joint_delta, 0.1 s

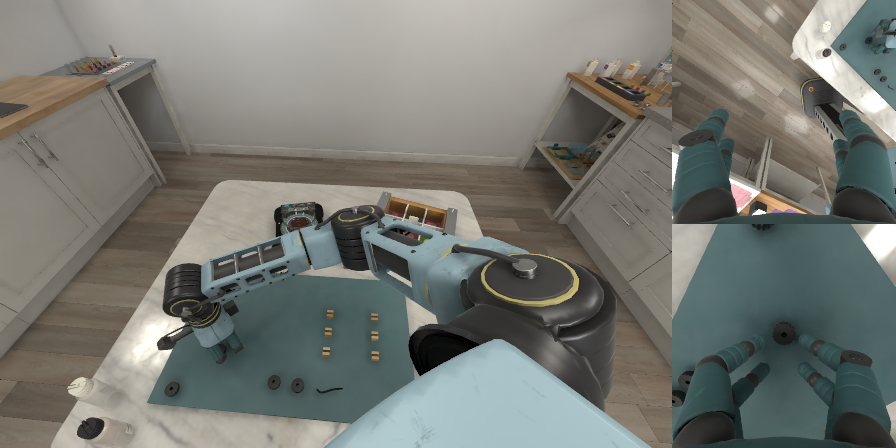R joints 60 19 -85 85 -118 83 -107, 451 -33 37, 0 0 -100, 99 -11 0, 32, tips 18 -25 131, 19 23 131, -19 23 131, -19 -24 131. L joints 169 69 -135 102 121 -115 109, 359 372 475, 0 0 -100, -19 -98 0, 112, tips 19 66 131, 19 -66 131, -19 -66 131, -19 66 131. Torso joints 810. Base. Head -43 46. Camera 113 -53 652, 51 -48 -71, -68 -73 0

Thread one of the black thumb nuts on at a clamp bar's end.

R491496493486492484495503t500500500i500503501m500503501r500498501 B500500500
